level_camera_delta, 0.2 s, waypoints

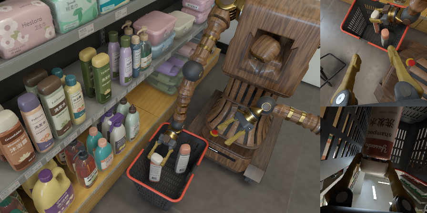R 68 992 672, -48 39 -78, 85 -1 -53, 56. L 352 799 688, -61 79 -11, -18 1 98, 71. Camera 1182, 6 69 72, 100 -9 0

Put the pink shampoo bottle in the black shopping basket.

R500502500500500500491 L500500500500500499500
